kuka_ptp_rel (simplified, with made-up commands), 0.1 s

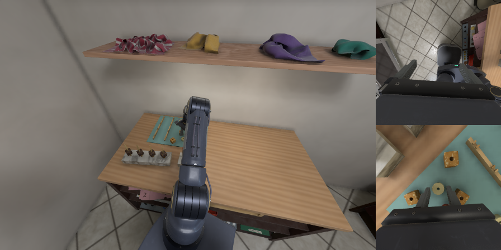R joints 66 45 4 67 0 61 -131, 317 -637 850, 10 24 -96, 92 -40 0, 41. L joints -12 3 6 78 -20 105 13, 371 245 1285, 0 0 -100, 0 -100 0, 110. Torso joints 558. Base. Head -64 43. Camera 8 -76 1576, 32 -65 -69, -90 -44 0

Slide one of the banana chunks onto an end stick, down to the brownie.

R: PTP_REL {A1 0.07, A2 0.89, A3 0.01, A4 -0.18, A5 -0.04, A6 -0.70, A7 -0.09}
